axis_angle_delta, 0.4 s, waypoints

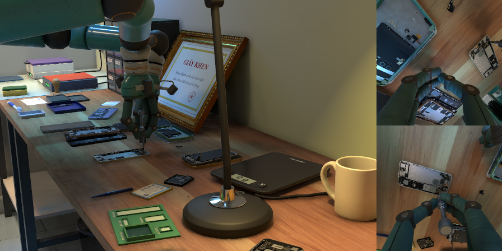R 509 -95 63, 1 0 -100, 95 32 1, 3, tips 0 -9 145, 12 9 146, -12 13 145. L 563 42 38, -28 -12 -95, -70 -65 29, 0, tips 0 6 145, 12 -4 146, -12 -3 146. Base. Camera 71 -1256 391, 43 87 -25, 89 -45 -2

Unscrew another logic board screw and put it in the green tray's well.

right position: 0.0 -0.1 -0.2; rotation: -0.23 0.42 -0.88 0.3; gripper: 0.0; thumb: 0.0 2.1 -1.1; index: 0.0 -1.2 -0.5; middle: 0.0 -2.1 -1.0
left position: 0.0 0.0 0.0; thumb: 0.0 -0.2 -0.1; index: 0.0 0.2 -0.1; middle: 0.0 0.2 0.0
base: 0.0 0.0 0.0
